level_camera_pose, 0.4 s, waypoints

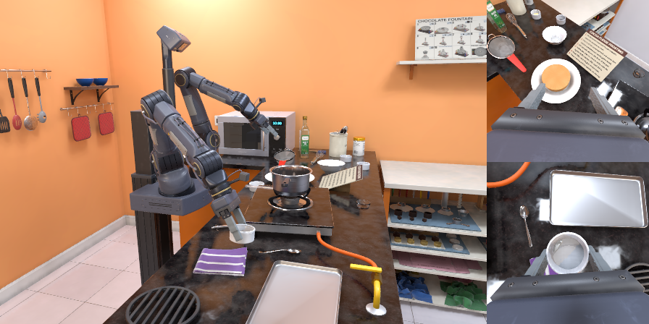R -13 450 973, 43 88 -21, -23 -12 -97, 73. L 132 283 1766, 65 71 28, 39 0 -92, 88. Base. Camera 1430, 0 24 97, 100 1 0
R497612493543588479477488403073 L533571691565571528539500408088 B500500500

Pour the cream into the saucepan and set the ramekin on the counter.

R493623470543587474453496412067 L533571691565570528539500408088
